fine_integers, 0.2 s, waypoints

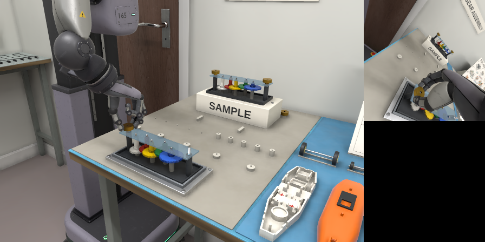R 372 -252 78, 1 0 -100, 27 96 0, 19, tips 12 23 104, 20 54 105, 5 54 105, -8 34 48. Base. Camera 822 -648 342, -55 73 -40, 80 60 0
37192,-25163,7757,4205,31055,1,1863,1235,2285,10429,1973,5405,10471,516,5411,10502,-803,3400,4849,0,0,0

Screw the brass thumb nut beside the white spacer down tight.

37258,-25185,7703,11393,29240,22,445,1339,3787,9978,1876,4776,10292,489,4864,10271,-804,3498,4741,-19,4,2
